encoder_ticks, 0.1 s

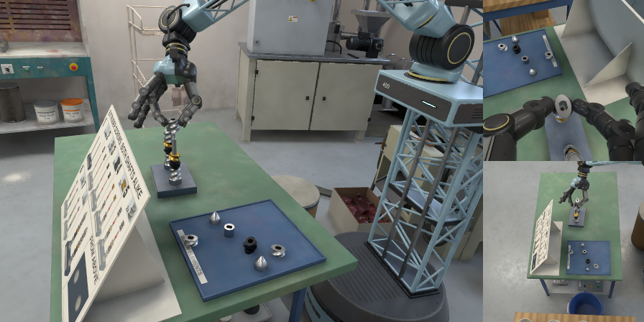R joints -8 56 -26 75 -111 -73 148, 903 83 218, 12 66 -75, 98 -18 -1, 23, tips 0 -25 175, 30 95 177, 0 22 178, -30 95 176. Torso joints 631. Camera 948 927 532, -24 -86 -46, -97 24 6
1958,2688,1750,2896,789,1223,3729,23,0,-25,175,30,95,177,0,22,178,-30,95,176,631

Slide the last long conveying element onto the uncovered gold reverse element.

1957,2692,1751,2897,792,1227,3725,9,0,-16,172,30,95,177,0,8,173,-30,95,176,631
